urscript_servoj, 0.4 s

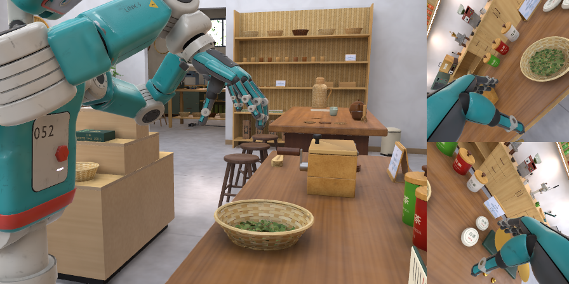R joints 96 29 -66 98 60 -98 61, 410 -61 1053, 0 0 -100, 100 0 0, 63, tips 10 -8 81, 14 69 82, 3 70 83, -8 70 80, -19 69 68. L joints 17 69 29 120 75 -101 19, 296 309 1040, 0 0 -100, -100 0 0, 63, tips 10 8 81, 14 -69 82, 3 -70 83, -8 -70 80, -19 -69 68. Torso joints 345. Camera 532 -556 1111, -28 95 -16, 96 28 0
servoj([1.6801, 0.5103, -1.1586, 1.7188, 1.0447, -1.7076, 1.0565]) # right
rq_move(0) # right
set_thumb([0.010, -0.008, 0.081]) # right
set_index([0.014, 0.069, 0.082]) # right
set_middle([0.003, 0.070, 0.083]) # right
set_ring([-0.008, 0.070, 0.080]) # right
set_little([-0.019, 0.069, 0.068]) # right
servoj([0.3031, 1.2047, 0.5038, 2.0951, 1.3010, -1.7704, 0.3301]) # left
rq_move(0) # left
set_thumb([0.010, 0.008, 0.081]) # left
set_index([0.014, -0.069, 0.082]) # left
set_middle([0.003, -0.070, 0.083]) # left
set_ring([-0.008, -0.070, 0.080]) # left
set_little([-0.019, -0.069, 0.068]) # left
set_torso([0.345])

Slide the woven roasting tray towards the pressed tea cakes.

servoj([1.6596, 0.5083, -1.1632, 1.7664, 1.0287, -1.6912, 1.0724]) # right
rq_move(87) # right
set_thumb([0.010, 0.007, 0.082]) # right
set_index([0.014, 0.056, 0.083]) # right
set_middle([0.003, 0.058, 0.083]) # right
set_ring([-0.008, 0.058, 0.080]) # right
set_little([-0.019, 0.060, 0.072]) # right
servoj([0.3044, 1.2067, 0.5037, 2.0917, 1.3037, -1.7709, 0.3289]) # left
